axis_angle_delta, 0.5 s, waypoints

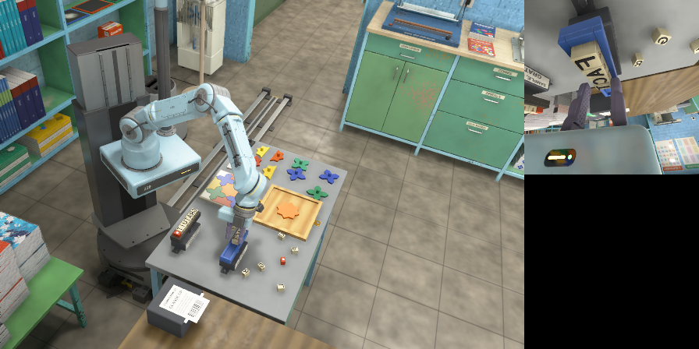R 710 -14 87, 21 -30 -93, 89 46 6, 31. Base. Camera 1369 -629 1140, -53 54 -65, 64 76 11

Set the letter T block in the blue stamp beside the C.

position: 0.4 2.2 2.2; rotation: -0.01 0.32 -0.95 1.6; gripper: 3.1
base: 0.0 0.0 0.0
